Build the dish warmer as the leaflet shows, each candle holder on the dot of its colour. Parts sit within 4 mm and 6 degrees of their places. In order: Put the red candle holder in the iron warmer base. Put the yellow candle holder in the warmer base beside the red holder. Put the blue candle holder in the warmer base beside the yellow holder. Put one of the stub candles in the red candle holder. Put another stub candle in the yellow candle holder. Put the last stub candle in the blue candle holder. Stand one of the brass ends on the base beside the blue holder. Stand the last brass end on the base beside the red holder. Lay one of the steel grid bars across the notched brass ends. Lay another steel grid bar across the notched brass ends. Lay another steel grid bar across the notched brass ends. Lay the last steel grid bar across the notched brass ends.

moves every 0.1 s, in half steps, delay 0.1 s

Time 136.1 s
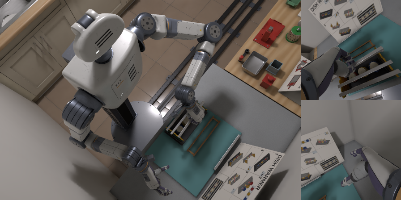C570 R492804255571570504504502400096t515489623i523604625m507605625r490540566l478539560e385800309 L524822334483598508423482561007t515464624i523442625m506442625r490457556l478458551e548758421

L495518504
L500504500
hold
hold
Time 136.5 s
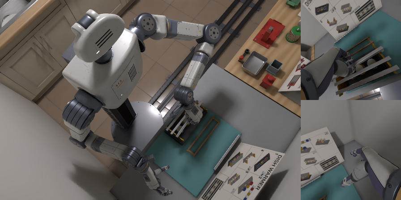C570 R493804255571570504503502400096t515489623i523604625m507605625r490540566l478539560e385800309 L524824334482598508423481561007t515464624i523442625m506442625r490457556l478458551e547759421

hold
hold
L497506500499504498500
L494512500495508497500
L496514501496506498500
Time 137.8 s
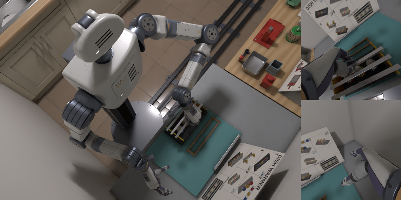C570 R492804255571570504503502400096t515489623i523604625m507605625r490540566l478539560e385800309 L523829333492600501425493565007t515464624i523442625m506443625r490457556l478458551e544763424

L495502504486500483500
L497502503492500491500t500478491i499509497m500510496
L498500501497500497500
hold
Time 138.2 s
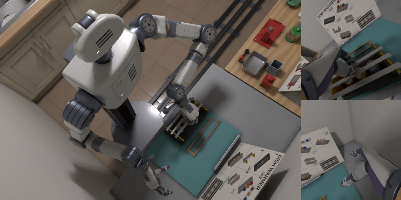C570 R493804255571570504503502400096t515489623i523604625m507605625r490540566l478539560e385801308 L523830334501600492424506565007t514464624i523442625m506442625r490457556l478458551e543765426

L499500498
Lt500483494i499507498m499508497
Lt500494498i500502499m500503499
L500500500t500501500i500499500m500499500
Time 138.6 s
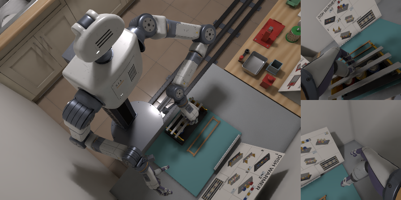C570 R492804255571570504503502400096t515489623i523604625m507605625r490540566l478539560e385801308 L523830334502600492424506565008t515464624i523442625m506442626r490457556l478458551e543765426

Lt500503500i500497500m500497500
Li500497500m500497500
hold
L500496500t500501500i500501500
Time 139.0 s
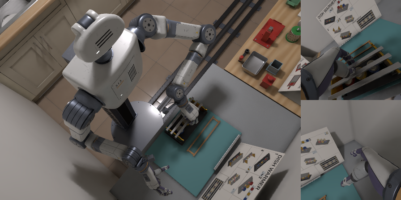C570 R492804255571570504503502400096t515489623i523604625m507605625r490540566l478539560e385801308 L523830334502600492424506565013t515467624i523438625m507439626r490457556l478458551e543765426

L502478499i500501500
L506458495t500502500m500499500r500501501l500501501
L529454478499500498500t500501500r500501502
L552462459496498495500i500499500r500502506l501502505e518476477
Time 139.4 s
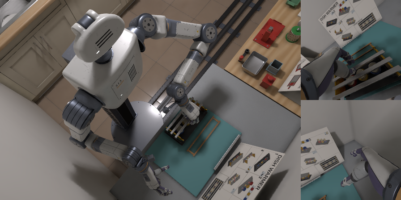C570 R492804255571570504503502400096t515489623i523604625m507605625r490540566l478539560e385801308 L526822332502600492424507565014t514468624i523439625m507438626r490458557l478459551e545762425

L567478443495498494500r500501504l501501504e517480467
L575492437495500494500m500500499r500503504e511488467
L578498434494500492500r500501505l500500502e509492464
L577498436494498492500e508494460
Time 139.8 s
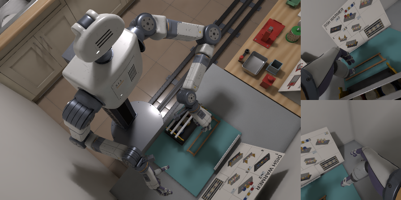C570 R493804255571570504503502400096t515489623i523604625m507605625r490540566l478539560e385800309 L542819318507599488424513564015t514468624i523439625m507438625r490461563l479460556e548759418

L576498439494498492500l500500502e507494458
L578498437494498492500l500500502e504496458
L579500436494498492500r500500501e501498455
L577506436494498492500l500500502e499500452
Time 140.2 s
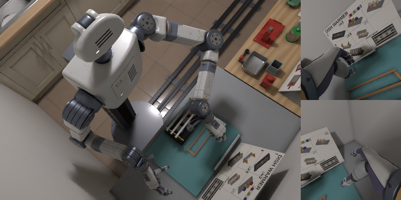C570 R492804255571570504503502400096t515489623i523604625m507605625r490540566l478539560e385800309 L559819304512598484424520562015t514468624i523438625m507438625r490460566l478460558e549758408

L569528442494498492500e493510451
L558552451495500494500l501500501
L538578471496500495500
L518590487
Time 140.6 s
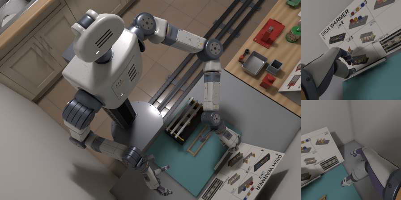C570 R492804255571570504503502400096t515489623i523604625m507605625r490540566l478539560e385801309 L572829293516597481425525561015t514468624i523438625m507438625r490460566l479460560e545762397

L503582497
L498562501e479526484
L497532503
L498510501
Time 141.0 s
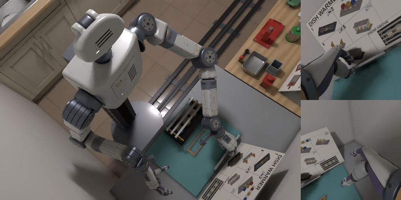C570 R493804255571570504503502400096t515489623i523604625m507605625r490540566l478539560e385801309 L573842293517597480425525561015t514468624i523438625m507438625r490460566l479460560e541768394

hold
hold
L503508497
L503518495498500501500
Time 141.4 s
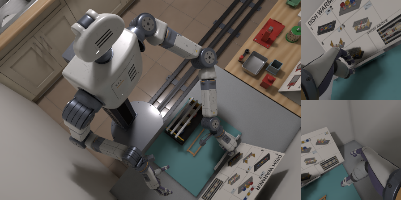C570 R492804255571570504503502400096t515489623i523604625m507605625r490540566l478539560e385800309 L573843293517597480425526561015t514468624i523438625m507438625r490460566l479460560e540769393

L502520496
L502518499
L501514502
L498510501
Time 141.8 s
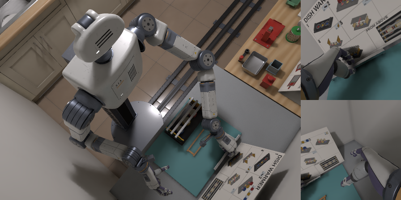C570 R492804255571570504503502400096t515489623i523604625m507605625r490540566l478539560e385800309 L573847292516597479425525561015t514468624i523438625m507438625r490460566l479460560e539771392

L500506500
L500504500
hold
hold
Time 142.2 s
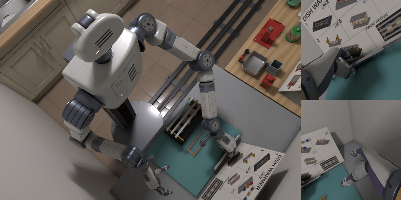C570 R492804255571570504503502400096t515489623i523604625m507605625r490540566l478539560e385800309 L573848292516597479425526561015t514468624i523438625m507438625r490460566l479460560e538771392

hold
Lt501495500i500504500m500504500
hold
Li500505500m500505500
Lt500497499i500501499m499501499
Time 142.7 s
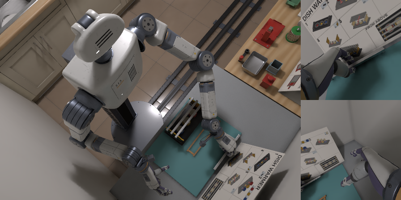C570 R492804255571570504503502400096t515489623i523604625m507605625r490540566l478539560e385800309 L573848293516597479425526561010t515465625i524441626m507441625r490460566l479460560e538771392

Lt501489496i499505498m499505498r500499498l500500498
Lt502480493i498508497m499508496r500500497
L500492500t503478491i498510496m500510495r500500497l500500497
L499474498i498511496r500500497
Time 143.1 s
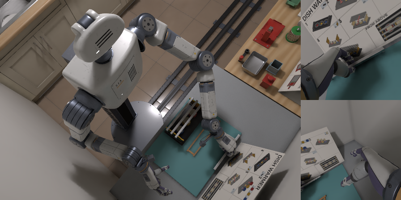C570 R493804255571570504503502400096t515489623i523604625m507605625r490540566l478539560e385800309 L573848293516597480425525561007t515463624i523441625m506441625r490460564l479460557e538771392

L502448499m499510495r500500497l501499498
L500424500t502480492r500500497l501499498e531462518
L498408501m499510496r500500497l500499498e536452522
L495402504e535450523
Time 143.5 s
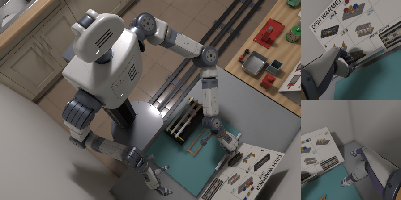C570 R493804255571570504503502400096t515489623i523604625m507605625r490540566l478539560e385800309 L573833292516596479425526561007t515463624i523442625m506442624r490460560l479459555e544764396

L480410517504500505500r500499497l500500498
L457434536509500511500
L437460553513500515500l500499498
L428486560514500517500e511482538
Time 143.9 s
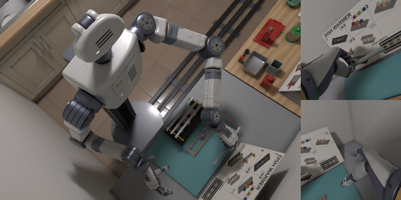C570 R493804255571570504504502400096t515489623i523604625m507605625r490540566l478539560e385801309 L564818300510598485423517562007t515463624i523442625m506442625r490459557l479459553e549756404

L425500563515500518500r499499499l500499498e507488536
L423504564517500520500e503494534
L422504563517498520500e501496533
L422506563515498518500r500499499e500498528
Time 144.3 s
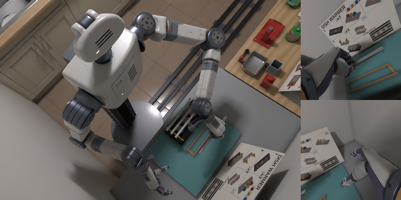C570 R493804255571570504504502400096t515489623i523604625m507605625r490540566l478539560e385800309 L547818314497600496422500562007t515463624i523442625m506442625r490458557l478458551e550754411

L422508563515500518500e499500527
L423508564517500520500e498502528
L439516551513500515500e494508521
L463534531508500509500e492514509
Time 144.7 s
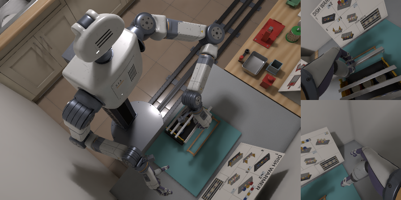C570 R492804255571570504504502400096t515489623i523604625m507605625r490540566l478539560e385800309 L531820327484599506423484561007t515463624i523442625m506442625r490458556l478458551e549755417

L483536514505498506500
L494518502
hold
L500500500
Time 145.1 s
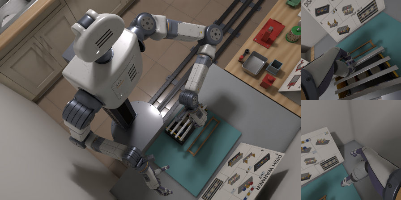C570 R493804255571570504503502400096t515489623i523604625m507605625r490540566l478539560e385801309 L529824329482598508423481560007t515463624i523442625m506442625r490458556l478458551e549757417

hold
hold
hold
L500506500499504498500
L500512500497506497500
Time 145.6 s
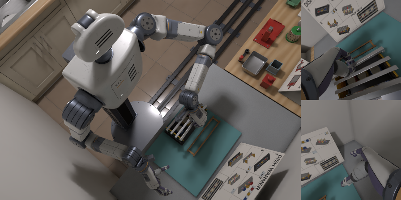C570 R493804255571570504503502400096t515489623i523604625m507605625r490540566l478539560e385801309 L529825329482598508423481561007t515463624i523442625m506442625r490458556l478458551e548757418

L498514501
L500512500
L500510500
L502510499
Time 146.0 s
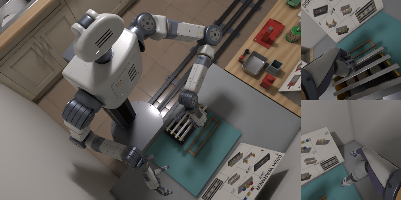C570 R492804255571570504503502400096t515489623i523604625m507605625r490540566l478539560e385801309 L529828329483598508424482563007t515463624i523442625m506442625r490458556l478458551e548758418

L503508497497500497500
L505504496494500492500
L502504499488500486500
L497502503486500480500
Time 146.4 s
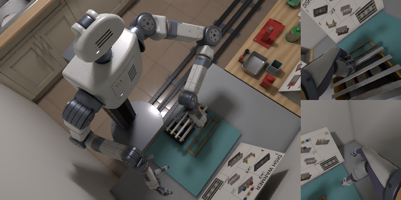C570 R492804255571570504503502400096t515489623i523604625m507605625r490540566l478539560e385800309 L529829329487599504424487563007t515464624i523442625m506442625r490458556l478458551e547760419

L497504505483500480500t501479492i499509497r500499500
L495504504486500483500
L497502503491500489500
hold
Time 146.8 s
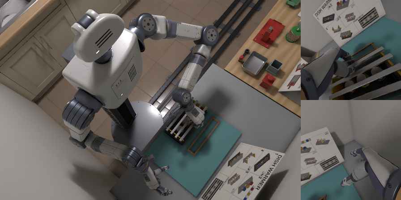C570 R492804255571570504503502400096t515489623i523604625m507605625r490540566l478539560e385801309 L529830329500600494423503564007t515464624i524442625m506442625r490457556l478458551e544763422

hold
Lt501484494i499507497m499507496
Lt500494498i500502499m500503499
Lt500501500i500499500m500499500
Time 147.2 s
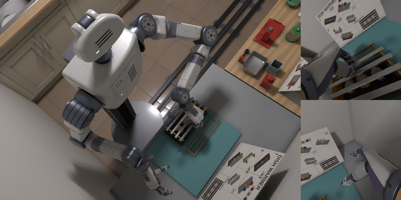C570 R492804255571570504503502400096t515489623i523604625m507605625r490540566l478539560e385801309 L529830329501600493423505564007t515464624i524442625m506442625r490457556l478458551e544764423

Lt500503500i500497500m500497500
hold
hold
hold
